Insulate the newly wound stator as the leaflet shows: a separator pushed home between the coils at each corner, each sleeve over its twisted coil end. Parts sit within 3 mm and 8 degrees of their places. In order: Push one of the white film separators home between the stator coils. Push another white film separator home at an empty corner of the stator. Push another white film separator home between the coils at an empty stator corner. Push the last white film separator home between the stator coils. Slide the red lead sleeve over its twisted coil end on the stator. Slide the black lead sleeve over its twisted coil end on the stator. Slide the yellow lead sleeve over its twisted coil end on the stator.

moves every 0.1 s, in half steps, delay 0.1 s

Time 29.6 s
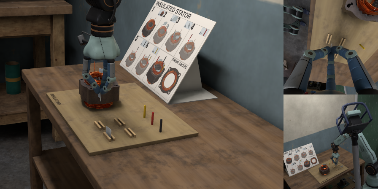C522 R475609522500600500599500515000t500492646i507504646m494504646e422494480

R497474514500538500500m507494496
R495476513500538500500
R495476513500538500500
R497474514500538500500
R497476516500538500500
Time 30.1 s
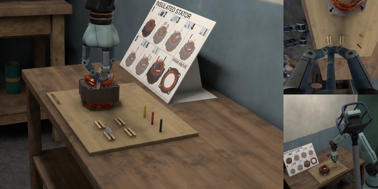C522 R474602526500600500598500479000t500492647i507504646m494504646e419492480

R495478517500538500500t500507497i495494497m507495495
R494478519500538500500
R496480520500538500500
R494484521500538500500
R493484525502538500500
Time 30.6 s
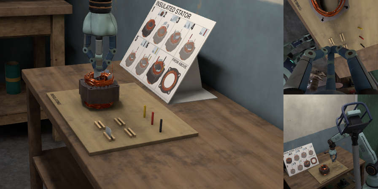C522 R472597531500600500584500446000t500492647i508503647m495504645e418491481

R493486525500538500500
R493490525500538500500
R493492527500538500500
R493494527500538500500
R493498527500538500500
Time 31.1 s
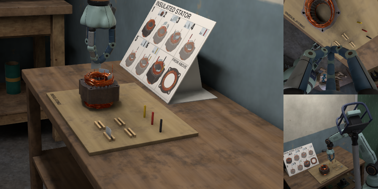C522 R470594538500600500559500419000t500492647i508503647m495504645e417492483

R493500527502538500500
R493500527502538500500
R492500529500538500500
R492504529500538500500i494494496m505494496
R493510527500538500500
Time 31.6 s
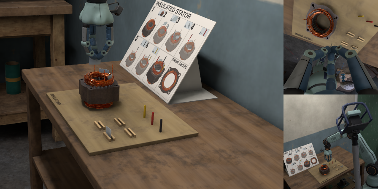C522 R468594546500600500527500404000t500492647i508503647m494504645e418494487

R494514521500538500500
R495518517500538500500
R497524514500538500500
R498528510500538500500
R499528504500538498500
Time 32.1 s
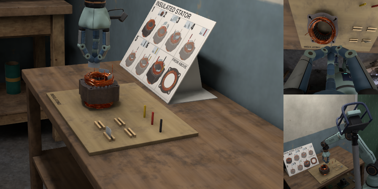C522 R467600551499600500491500400000t500492647i507503647m494504645e419497492

R500528500500536498500
R498526500502532500500
R500524500502524500500
R500514500500512500500
hold
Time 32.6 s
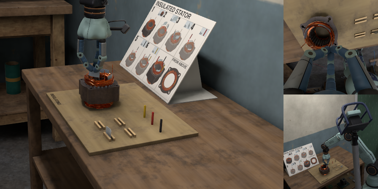C522 R467606551500600500466500406000t500492647i507503647m494504645e421499493

hold
R500498500500500500500
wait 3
R500504498
R500508498
R500512500
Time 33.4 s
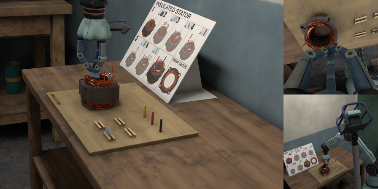C522 R467606551500600500466500406000t500492647i507503647m494504645e421499493

R500512500
R500508500
R500504500
hold
hold
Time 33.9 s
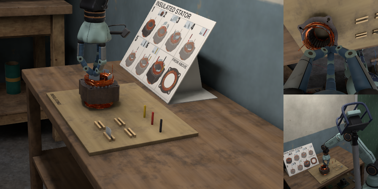C522 R467608551500600500466500406000t500492647i507503647m494504645e421500494

R500508498
R498516498
R498516498
R500512500t501508496m505495497
R500506500
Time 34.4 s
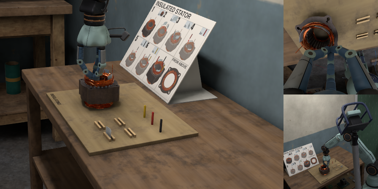C522 R467611550500600500466500406000t500492647i507503647m494503645e422501494

hold
hold
Rt500504498i497497498m503497498
Rt500501500i499500500m500500499
Rt500498500i502501500m498501500
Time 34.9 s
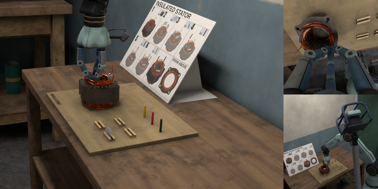C522 R467611550500600500466500406000t500491647i507503646m493504646e422501494

Rt500496500i504502500m496502500
Rt500494499i506503500m496502500
R500502500i507504500m496502500
Ri506504501m497502501
Rt500500499i505504501m497502501
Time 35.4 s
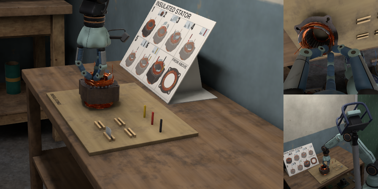C522 R467612550500600500466500406011t500485647i512506645m490506645e422501495

Rt500501500i502502501
Ri499500500
Ri498499500m497502502
Rm497502502
Rm496502502
R500494500m496502502
R500482500m500500501
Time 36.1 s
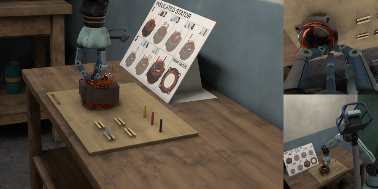C522 R467612550500600500466500406015t500486647i513508646m486508647e422501494

R500470498500496500500m501499499
R500464498500484500500m502499499
R503462496500472500500
R503462493500466500500
R505466487500464500500
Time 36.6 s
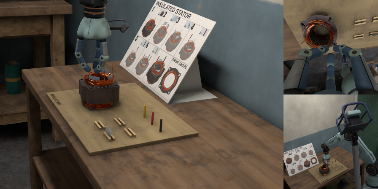C522 R467603550500600500480500402014t500486647i513508646m487507647e419497491

R506468481498462500500
R508474477500462500500
R512484472500462500500
R513494466500462500500
R513502464500462500500
